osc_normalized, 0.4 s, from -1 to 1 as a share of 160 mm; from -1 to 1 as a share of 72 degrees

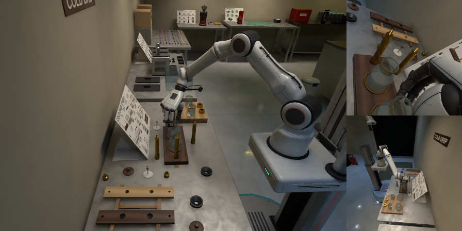R 529 -365 124, 0 2 -100, 64 77 1, 39, tips 22 35 176, 34 96 178, 9 94 178, -14 61 79, -31 60 72. Base. Camera 618 702 840, -7 -85 -53, -100 6 3

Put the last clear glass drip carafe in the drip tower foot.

[0.000, -0.002, 0.000, 0.000, 0.000, 0.000, 0.28, -0.007, -0.154, 0.025, 0.013, 0.099, 0.015, 0.001, 0.105, 0.020, 0.002, -0.006, 0.010, 0.001, -0.006, 0.016, 0.000, 0.000, 0.000]
